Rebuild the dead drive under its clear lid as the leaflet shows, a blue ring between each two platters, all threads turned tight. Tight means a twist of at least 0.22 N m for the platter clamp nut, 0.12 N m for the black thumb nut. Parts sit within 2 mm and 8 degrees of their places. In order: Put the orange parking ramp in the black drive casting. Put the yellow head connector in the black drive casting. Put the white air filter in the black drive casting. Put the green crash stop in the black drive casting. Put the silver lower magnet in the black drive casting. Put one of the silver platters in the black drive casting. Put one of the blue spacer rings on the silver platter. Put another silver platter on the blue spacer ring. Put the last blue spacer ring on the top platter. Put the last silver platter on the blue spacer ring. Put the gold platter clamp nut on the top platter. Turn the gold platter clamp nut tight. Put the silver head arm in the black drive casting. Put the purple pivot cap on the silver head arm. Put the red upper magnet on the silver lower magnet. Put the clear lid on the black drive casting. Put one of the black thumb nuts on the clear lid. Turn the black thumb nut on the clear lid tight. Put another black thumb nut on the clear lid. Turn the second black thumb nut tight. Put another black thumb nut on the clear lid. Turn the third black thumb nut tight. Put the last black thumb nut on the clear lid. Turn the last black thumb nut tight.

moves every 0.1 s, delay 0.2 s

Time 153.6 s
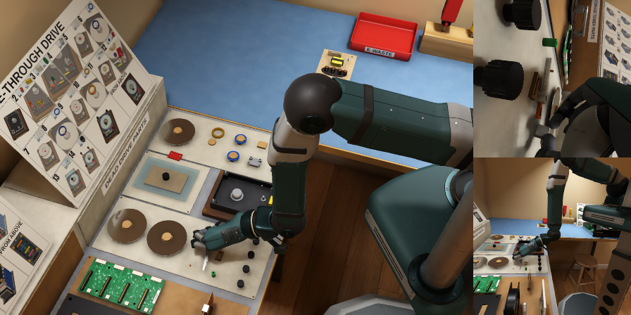C552 R476785417451564560418489444005t518532607i518560608m506544567e527664404

Rm500500505
Rm500500506
R500499500
R500495500499500500500
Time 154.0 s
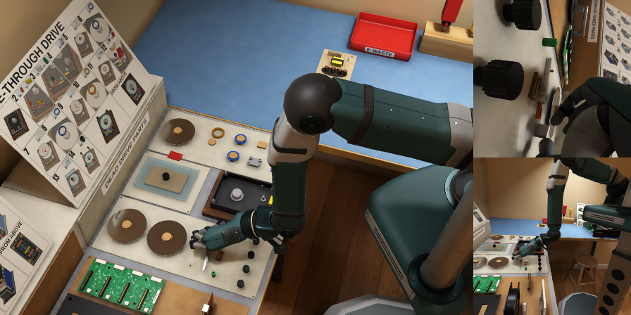C552 R476785417451564560418489444012t517528607i518565608m506544571e527664404

R501491500497501499500m500500501
R500491501492504498500m500500501
R500495502487508497500
R500499502484510496500
